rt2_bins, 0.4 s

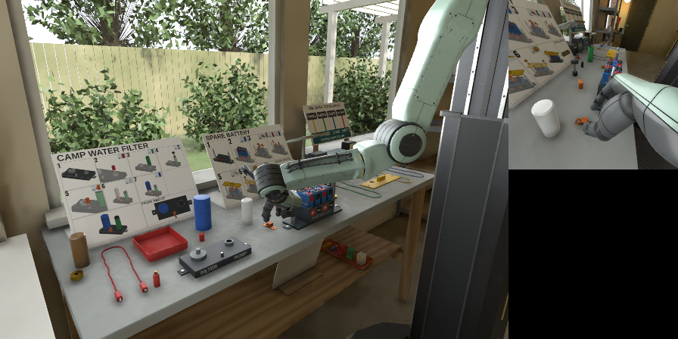R 421 -278 52, 10 -50 -86, -95 -30 7, 17, tips 19 30 148, 20 82 150, 8 52 90, -14 49 80. Base. Camera 813 566 481, -35 -89 -28, -93 36 -1

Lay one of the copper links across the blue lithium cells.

0 129 123 123 128 128 128 217 128 128 128 128 128 128 128 128 128 128 128 128 128 128 128
